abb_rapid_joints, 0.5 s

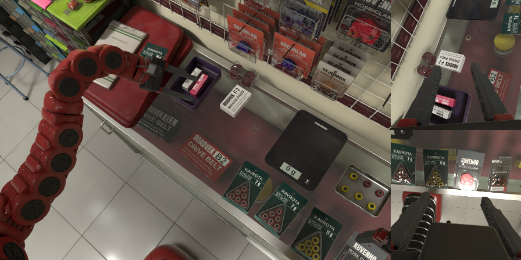R joints 68 37 -30 5 21 -40 0, 622 -349 254, 0 0 -100, 0 -100 0, 80. L joints 74 22 -36 11 16 -33 103, 711 218 210, 45 -56 -69, -89 -38 -26, 46. Torso joints 747. Camera 454 -118 940, 21 31 -92, 61 -78 -13
T_ROB_R: MoveAbsJ [68.0,37.2,-29.8,4.8,21.2,-39.5,0.5], vmax, fine, tool0;
T_ROB_R: g_MoveTo 80.0;
T_ROB_L: MoveAbsJ [74.4,21.7,-35.7,10.6,16.0,-33.0,103.0], vmax, fine, tool0;
T_ROB_L: g_MoveTo 46.0;
Set_torso [747.4];

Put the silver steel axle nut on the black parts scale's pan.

T_ROB_R: MoveAbsJ [68.0,37.2,-29.9,4.8,21.2,-39.6,0.5], vmax, fine, tool0;
T_ROB_L: MoveAbsJ [44.2,13.6,-29.7,18.2,-5.7,-31.5,120.3], vmax, fine, tool0;
